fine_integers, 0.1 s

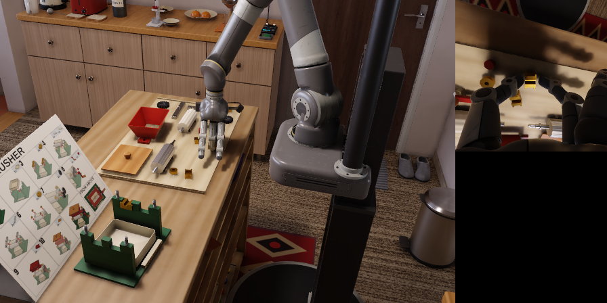R 406 -123 33, -1 6 -100, -20 98 6, 29, tips 0 -27 175, 30 123 158, 0 25 178, -30 125 157. Base. Camera 37 1229 877, 19 -82 -53, -97 -25 4
40621,-12324,3276,3085,-31220,-947,2906,0,-2720,17522,3035,12321,15839,0,2516,17806,-3034,12454,15702,0,0,0

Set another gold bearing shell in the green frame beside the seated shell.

40566,-12305,3177,3074,-31213,-969,3003,0,-2738,17557,3034,12476,15680,0,2577,17788,-3034,12469,15742,-11,0,2
